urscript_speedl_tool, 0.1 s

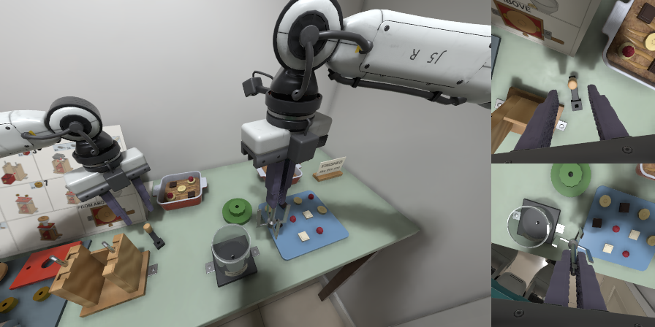R 61 259 216, 0 100 0, 89 0 46, 9. L -283 369 260, -1 100 0, 66 1 75, 44. Base. Camera 1318, 0 62 79, 100 0 0

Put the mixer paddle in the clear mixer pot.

speedl(in_tool([0.046, -0.228, -0.021, -0.06, -0.04, -0.34]), a=5) # right
rq_move(254) # right
speedl(in_tool([0.000, 0.000, 0.000, 0.00, 0.00, 0.00]), a=5) # left
rq_move(167) # left
set_base([0.000, 0.000, 0.00])
